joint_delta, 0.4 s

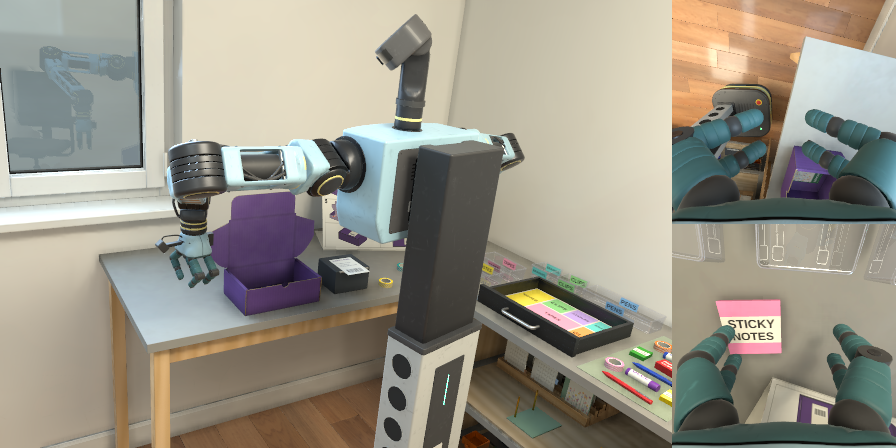R joints 36 87 -76 69 104 -53 -109, 316 -624 825, -1 1 -100, 7 100 1, 102, tips 18 -59 131, 19 59 131, -19 59 131, -19 -59 131. L joints 34 98 -60 127 80 -66 -146, 321 382 931, 0 0 -100, 100 1 0, 36, tips 19 26 110, 19 -26 110, -19 -26 110, -19 26 111. Torso joints 771. Base. Camera -811 1006 1542, 69 -65 -32, -66 -74 9

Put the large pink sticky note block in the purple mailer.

R493456510364546481390501t500500500i500501500m500501500r500500500 L500500500500500500500499t500500500i500500500m500500500r500500500 B500500500
